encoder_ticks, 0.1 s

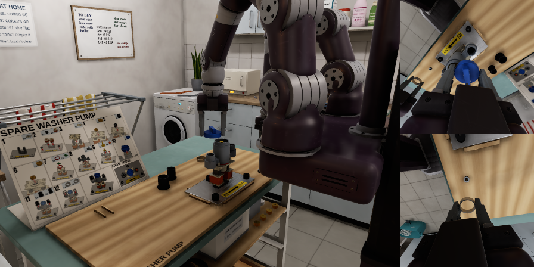R joints 11 23 34 122 5 2 -106, 308 -238 100, -1 0 -100, 100 0 -1, 37. L joints -27 8 38 95 -1 38 154, 378 27 217, 0 1 -100, 81 59 1, 57. Torso joints 827. Base. Camera -159 744 482, 61 -74 -29, -77 -63 -1
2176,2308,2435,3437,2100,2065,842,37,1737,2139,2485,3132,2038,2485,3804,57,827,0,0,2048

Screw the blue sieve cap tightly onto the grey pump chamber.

2176,2307,2435,3436,2101,2066,841,24,1684,2155,2491,3125,2047,2470,3872,48,827,0,0,2048
